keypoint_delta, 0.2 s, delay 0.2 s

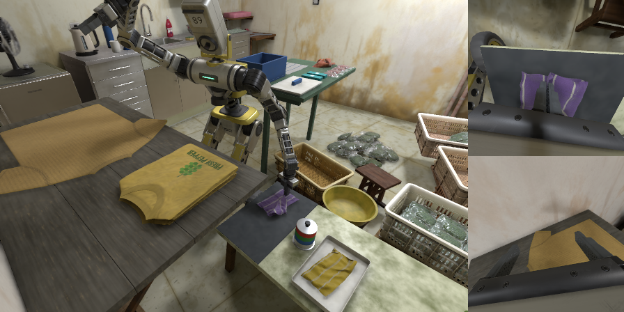R -544 103 978, -75 46 -48, -54 -1 84, 110. L 290 981 1049, 0 100 0, 56 0 -83, 3. Base. Camera 1003, -1 56 83, 100 2 0

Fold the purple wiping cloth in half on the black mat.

L492498510502499497497499504 B500500500
